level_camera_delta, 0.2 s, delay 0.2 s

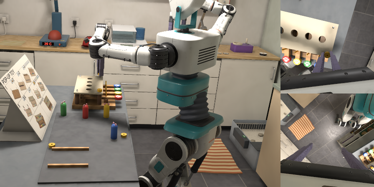R 253 382 2083, 0 100 0, -63 0 -78, 128. L -196 574 1857, 0 100 0, -45 0 89, 23. Base. Camera 693, 2 35 94, 100 -7 0

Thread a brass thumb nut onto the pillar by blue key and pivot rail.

R500500500 L500507500500500500477 B500500500
